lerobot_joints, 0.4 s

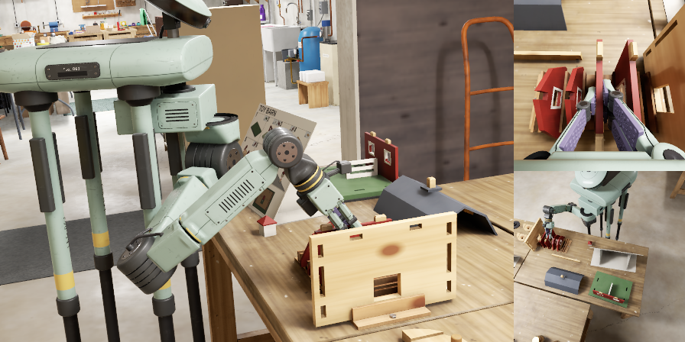R joints 111 67 -60 132 -85 93 -6, 549 -234 117, 53 21 -82, 38 -93 0, 8. Torso joints 606. Base. Camera 524 -1534 614, -12 96 -26, 99 11 -7
{"j1.pos": 111.0, "j2.pos": 66.7, "j3.pos": -59.7, "j4.pos": 131.9, "j5.pos": -84.8, "j6.pos": 92.7, "j7.pos": -5.7, "grip.pos": 7, "t1.pos": 606.4, "forward.pos": 0.0, "left.pos": 0.0, "turn_left.pos": 0.0}

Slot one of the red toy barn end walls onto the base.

{"j1.pos": 109.9, "j2.pos": 68.8, "j3.pos": -57.4, "j4.pos": 131.1, "j5.pos": -82.6, "j6.pos": 93.1, "j7.pos": -4.5, "grip.pos": 0, "t1.pos": 606.5, "forward.pos": 0.1, "left.pos": 0.0, "turn_left.pos": 0.0}
